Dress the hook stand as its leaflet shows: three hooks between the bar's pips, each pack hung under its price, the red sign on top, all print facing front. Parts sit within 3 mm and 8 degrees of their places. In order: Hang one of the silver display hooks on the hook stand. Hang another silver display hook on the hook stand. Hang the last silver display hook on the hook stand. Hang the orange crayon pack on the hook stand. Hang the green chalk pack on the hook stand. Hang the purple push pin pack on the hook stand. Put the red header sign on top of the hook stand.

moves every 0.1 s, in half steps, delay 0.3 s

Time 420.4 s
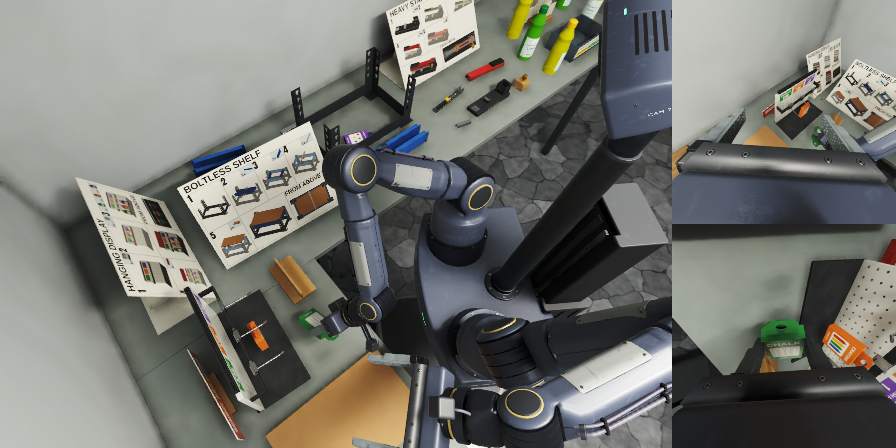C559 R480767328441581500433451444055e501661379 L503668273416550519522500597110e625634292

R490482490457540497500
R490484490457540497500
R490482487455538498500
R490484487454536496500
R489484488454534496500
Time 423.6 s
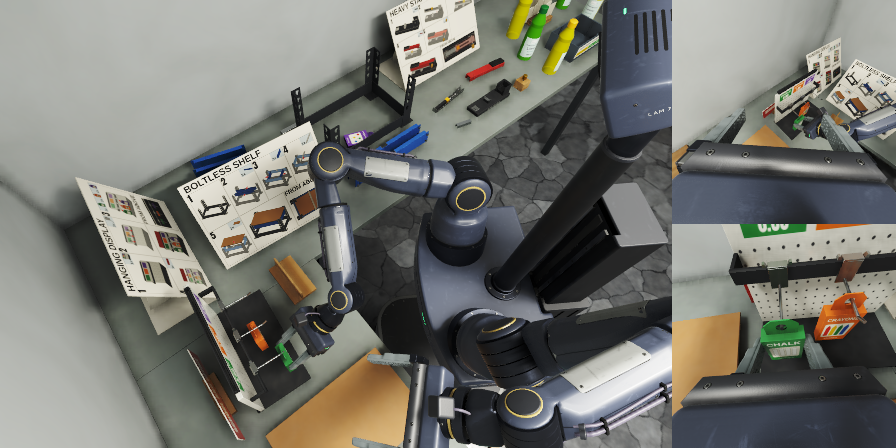C559 R458758307434562458446500584055e489688402 L503669273416550519522500597110e625634292

R486500492
R494500497
R497500499500500500516
hold
hold
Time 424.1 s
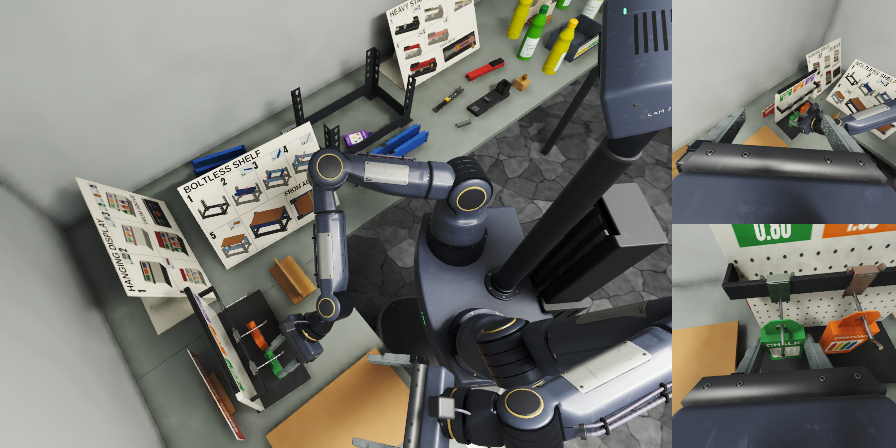C559 R452759303434562458446500584055e488690399 L503669273416550519522500597110e625634292

hold
hold
hold
hold
hold
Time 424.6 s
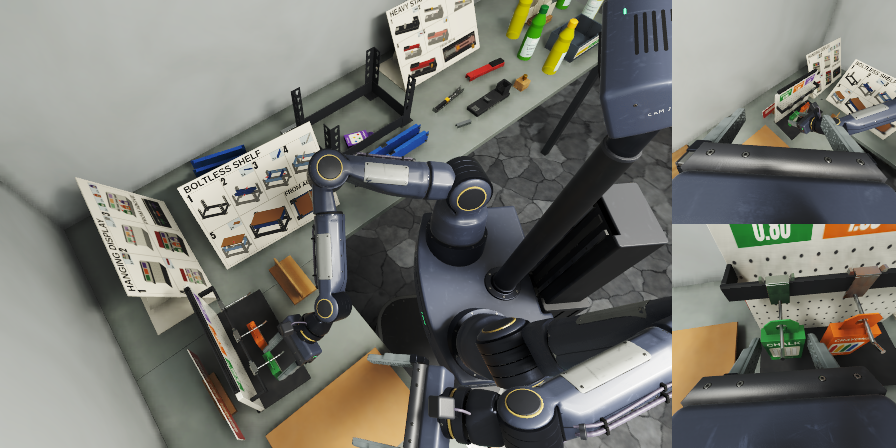C559 R451760303434562458446500584071e488690398 L503668273416550519522500597110e625634292

R511488507
R522476515
R534466527
R539462540500500500494
R545468566505494501500
R548478595514488504500
R550484614522484506500
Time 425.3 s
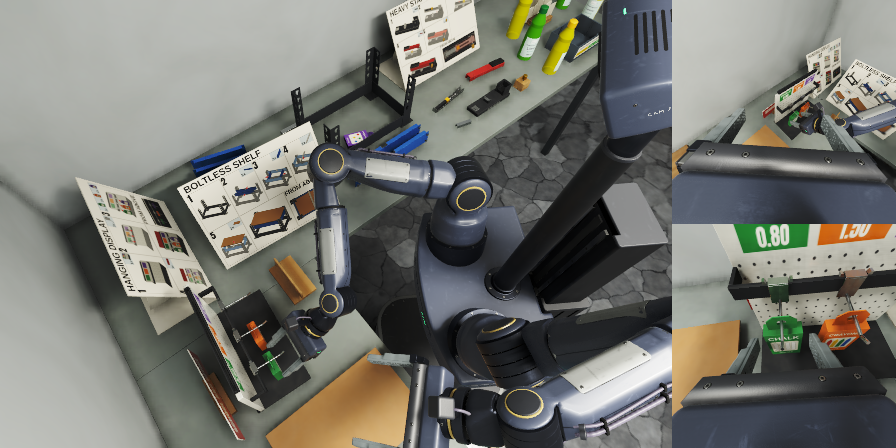C559 R455756305434562458446500584071e489686401 L503668273416550519522500597110e625634292

R548486620524482505500
R549486624528478505500e562428591
R545486622529476506500
R539486623533470509500
R529486619536466510500
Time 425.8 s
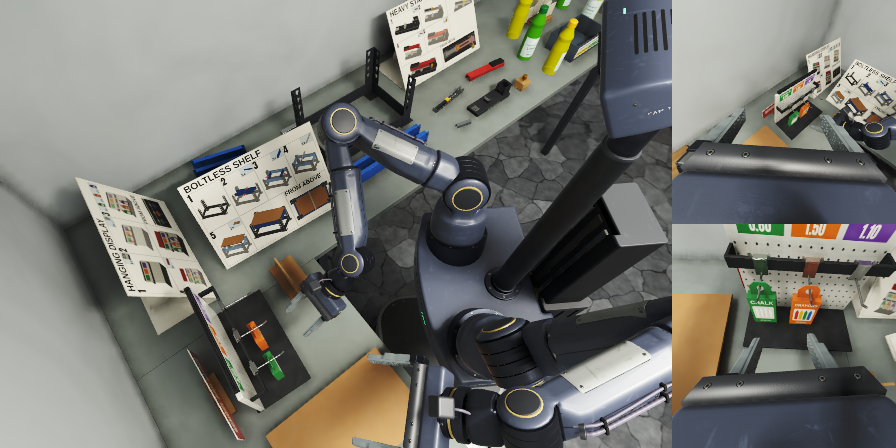C559 R467750329436565459438487577065e497671420 L503668273416550519522500597110e625634292

R518486616538462510500
R511484611538462510500
R510484610538460510500
R514484609537458511500
R521486605536458510500
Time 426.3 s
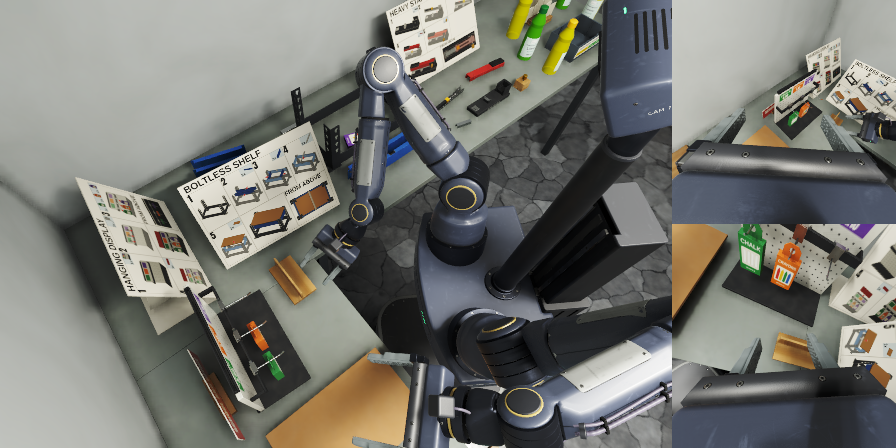C559 R476746360442572462422463550065e521650438 L503668273416550519522500597110e625634292

R528488604536458510500
R535490600536458510500
R539492600537458509500
R543496591535458505500
R544498585533458504500
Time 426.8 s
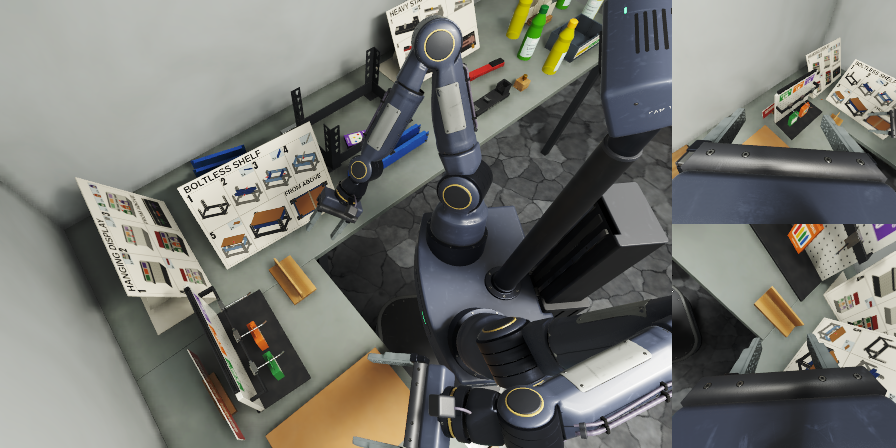C559 R480743385448578466416447508065e548634437 L504668273416550519522500597110e625634292

R544500581530460504500
R543500579532460503500
R542502582532456503500
R540502585532454500500
R535502597531452498500
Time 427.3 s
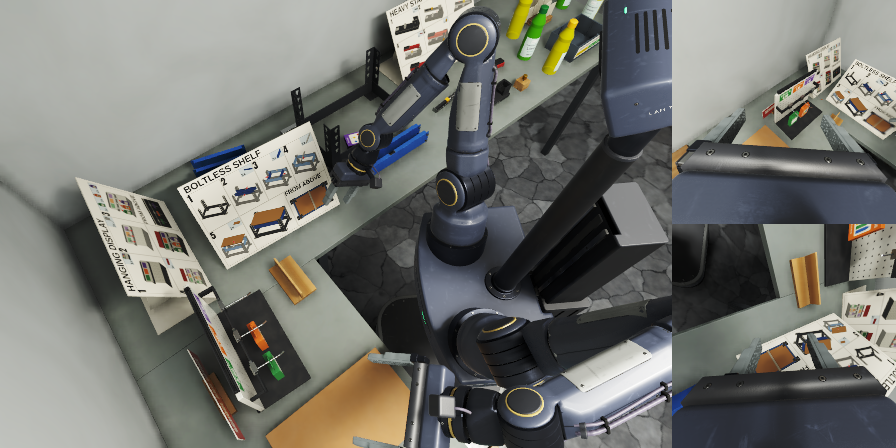C559 R492741412455585473427448457065e565629433 L504668273416550519522500597110e625634292

R529502603531452498500
R525504608529452497500
R522506610528452496500
R518510616525454495500
R516514620524454493500
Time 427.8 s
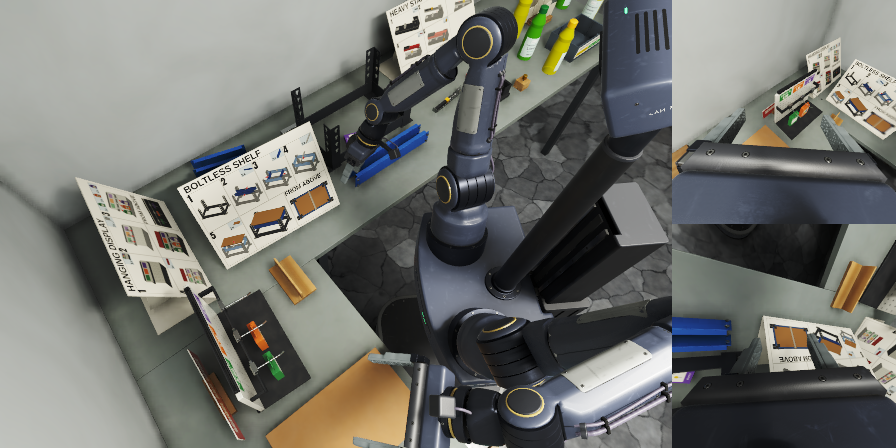C559 R502742435465592481454465418065e568627429 L504668273416550519522500597110e625634292

R512518620522456494500
R506524623518458494500e492544569
R500534625516462495500e490558579
R494544621514464496500
R486558612514466496500
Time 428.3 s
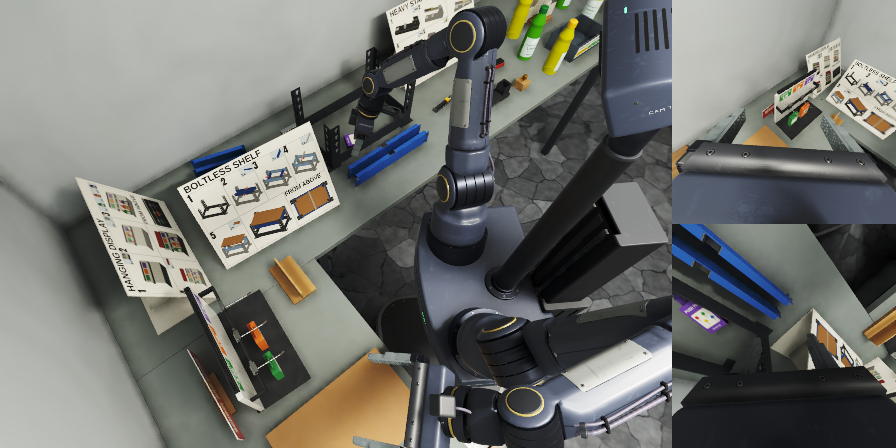C559 R507745466476596489492486401065e566632441 L504668273416550519522500597110e625634292

R479566595511472496500
R478568570508480498500
R480558541504486500500
R488544519
R492528507503498501500
